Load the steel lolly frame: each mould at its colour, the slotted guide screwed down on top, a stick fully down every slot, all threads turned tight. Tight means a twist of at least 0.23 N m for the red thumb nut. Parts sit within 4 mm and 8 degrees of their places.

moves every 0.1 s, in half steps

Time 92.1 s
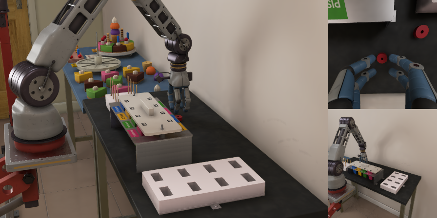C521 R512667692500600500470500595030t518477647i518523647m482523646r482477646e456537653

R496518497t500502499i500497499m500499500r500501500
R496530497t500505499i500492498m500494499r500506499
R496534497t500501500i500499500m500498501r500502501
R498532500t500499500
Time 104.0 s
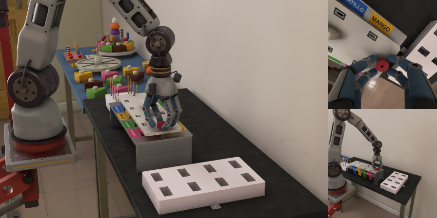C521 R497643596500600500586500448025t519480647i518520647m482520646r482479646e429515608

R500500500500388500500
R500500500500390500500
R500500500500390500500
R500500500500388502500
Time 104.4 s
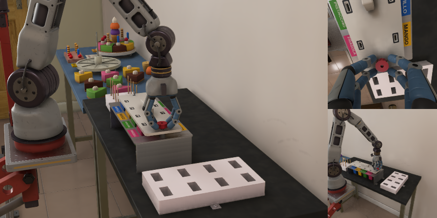C521 R497644596500600501597500524025t519480647i518520647m482520646r482479646e429515608

R500500500500388500500
R500500500500390500500
R500500500500390500500
R500500500498390500500
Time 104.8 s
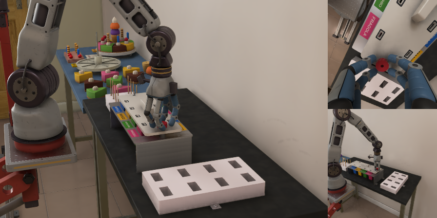C521 R497644596500600501552500585025t519480647i518520647m482520646r482479646e430515608

R500500500498390500500
R500500500500390500500
R502500500500388502500
R500500500500388500500t500503500i500498500m500499500r500501500
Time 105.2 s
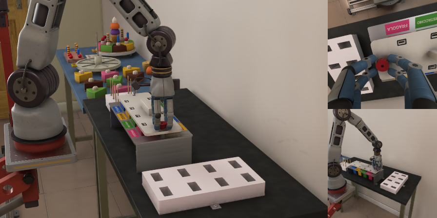C521 R497643596499600500477500597025t519480647i518520647m482520646r482479646e430515608

R500500500500390500500t500506500i500494500m500495500r500505500
R500500500500390500500
R500500500498390500500t500506500i500494500m500495500r500505500
R500500500498396500500t500504500i500495500m500495500r500505500
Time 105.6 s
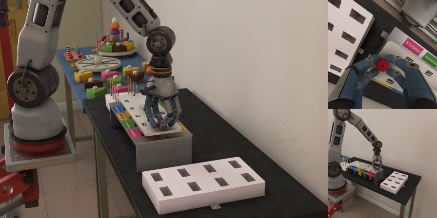C521 R497644596500600499416500554012t519486647i518514647m482515646r482484646e430515608

R500500500500432500500m500495500r500505500
R500500500500472500500t500503498i500494497m500496498r500504498
Rt500506497i500488495m500491496r500509496
R500500500500500500500t500507497i500488495m500491496r500509496
Rt500507498i500488496m500491497r500509497
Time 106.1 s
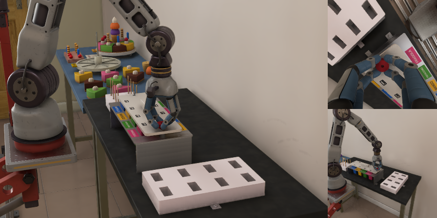C521 R497644596500600500406500535005t519490645i518511646m482510645r482489645e430515608

R502498500500508500500t500507497i500488495m500491496r500510496
R502498500500544500500t500506498i500489496m500492497r500509497
R500498500500584500500t500504499i500491497m500494498r500507498
R500498500500606500500r500506498
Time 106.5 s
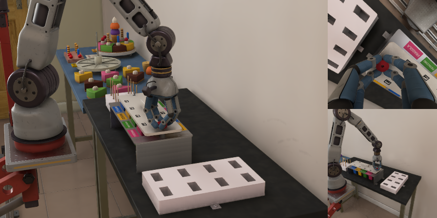C521 R497644596500600500420500560002t519492646i518510646m482510645r482490645e430515608

R500498500500612500500i500492497r500505498
R502500500500612500500t499503498i500494497m500495498r500505498
R500500500500612498500t499501499i500495498m500497499r500503499
R500498500500612498500i500497499m500498500r500502500
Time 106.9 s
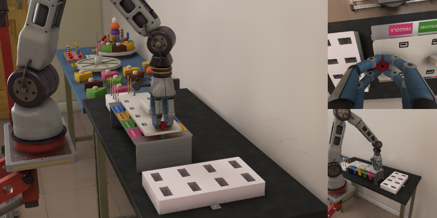C521 R497644596499600500486500599003t519491646i518510646m482510645r482490645e430515608

R500498500500612500500t499500500i500498499m500499500r500501500
R502500500502612500500m500499500r500501500
R500500500500612500500i500498499m500499500r500501500
R500500500500612500500i500499500m500501500
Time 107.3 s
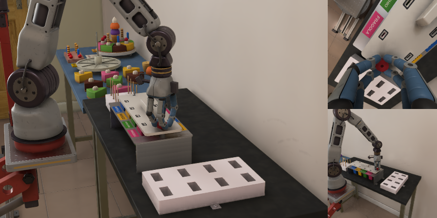C521 R497644596499600500560500580005t518490646i518511646m482510646r482489646e430515608

R500500500500612500500t500501500r500500499
R500500500500612498500t500499500
R500500500500612498500
R500500500502612498500r500500501
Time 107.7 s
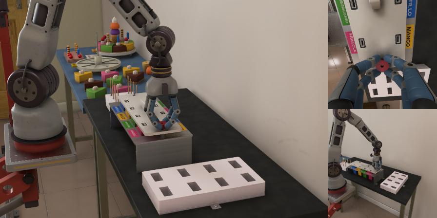C521 R497644596500600500599500514005t519489646i518511647m482511646r482488646e430515608

R500500500502612500500t500502500i500497499m500499500r500502500
R500498500500612500500t500504499i500495498m500496499r500505499
R500500500500612500500r500505498
R500500500500612500500t500502499i500496498m500497499r500504499
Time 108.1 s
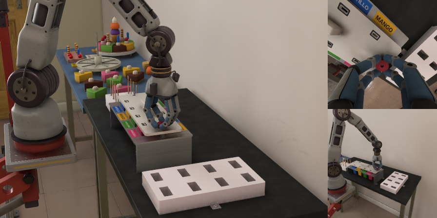C521 R497644596500600500580500440004t519491646i518510647m482510646r482489646e429515608

R500500500500612500500t500501499i500497498m500499499r500502499
R500500502500612500500t499500500i500498499r500501500
R500498502500612498500
R500498500500612498500i500498500m500499500
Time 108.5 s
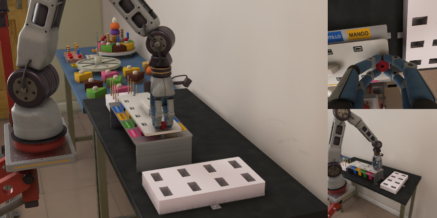C521 R497644596500600500513500401005t519490646i518511646m482511646r482489646e429515608

R500500500500612500500i500498499m500499500r500500499
R502500500500612500500i500499499m500500501r500500499
R502500500500612500500
R500498500500612498500r500500501
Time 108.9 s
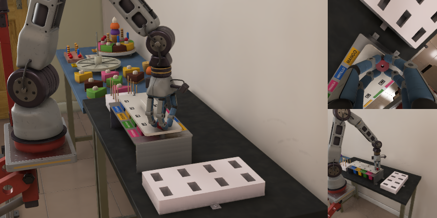C521 R497644596500600500439500421005t518490646i518511647m482511647r482489646e430515608

R500498500500612500500t500499500
R500498500500612500500t500497500i500501500m500502500r500498501
R502500500500602500500t500493500i500505500m500506500r500494500
R500500500500562498500t500491500i500508500m500509500r500491500
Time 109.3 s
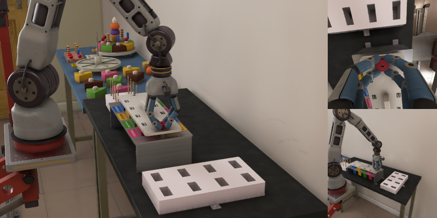C521 R497643596500600500401500485010t519487646i518513647m482512647r482488646e430515608

R500502500500518500500t500492500i500508500m500509500r500491500
Ri500507500r500495500
R500502500500496500500i500503500m500502500
R500500500
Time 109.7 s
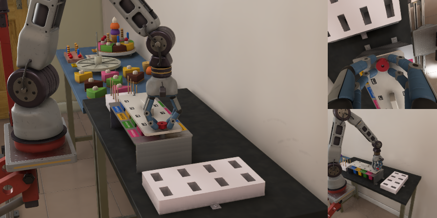C521 R497644596500600500400500493025t519480646i518521646m482521647r482480646e430515608

hold
R500500500500492500500
R500500500500456500500
R500500500500418500500
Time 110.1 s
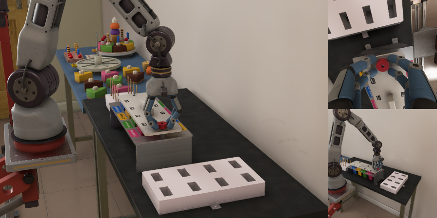C521 R497644596500600500402500481025t519480646i518521646m482520647r482480646e430515608

R500500500500394502500
R500500500498390502500
R500500500500390500500
R500500500500390500500
